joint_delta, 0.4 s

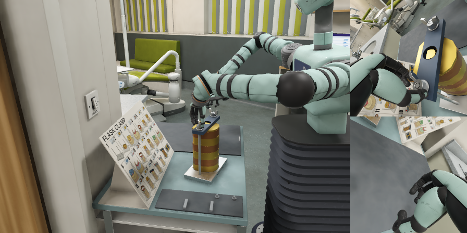R joints 81 94 -108 110 118 -19 -25, 439 -360 881, 0 0 -100, 77 64 0, 21, tips 13 16 91, 14 63 91, 6 36 63. L joints 83 70 -74 100 125 -57 -10, 515 169 1003, 0 -1 -100, -40 92 -1, 24, tips 22 -20 105, 16 -59 105, 4 -55 104. Torso joints 255. Base. Camera 500 1138 1396, 10 -93 -35, -100 -9 -4

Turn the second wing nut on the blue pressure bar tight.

R492491501492505505492501t500499499i500500500m500500500 L490468511440590439369486t490497500i501503499m500498501 T504 B500500500
